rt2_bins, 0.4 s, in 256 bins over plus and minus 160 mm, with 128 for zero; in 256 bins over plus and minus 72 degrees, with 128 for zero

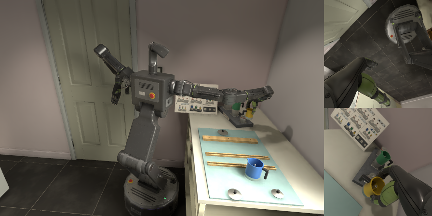R 364 -671 167, 0 0 -100, 80 60 0, 47, tips 15 16 124, 24 78 126, 6 78 125, -10 43 56, -22 42 51. L 29 380 161, -88 -37 -29, -21 -25 95, 96, tips 15 12 123, 21 -106 124, 4 -106 125, -13 -107 122, -28 -104 102. Base. Camera -1114 -699 785, 80 43 -42, 48 -87 2

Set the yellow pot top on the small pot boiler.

0 126 128 129 128 128 128 171 128 128 128 128 128 128 128 128 128 128 128 128 128 128 128 126 129 128 128 128 128 0 128 128 128 128 128 128 128 128 128 128 128 128 128 128 128 147 141 134
